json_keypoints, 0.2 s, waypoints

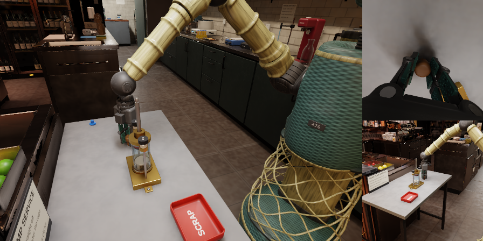R 794 -435 29, 0 0 -100, -47 88 0, 29. Base. Camera 1037 231 496, -53 -70 -48, -81 59 3
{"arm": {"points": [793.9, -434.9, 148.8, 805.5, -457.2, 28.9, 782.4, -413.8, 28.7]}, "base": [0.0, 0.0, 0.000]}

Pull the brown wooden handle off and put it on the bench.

{"arm": {"points": [794.5, -435.3, 146.5, 811.1, -467.8, 26.6, 777.2, -403.8, 26.4]}}
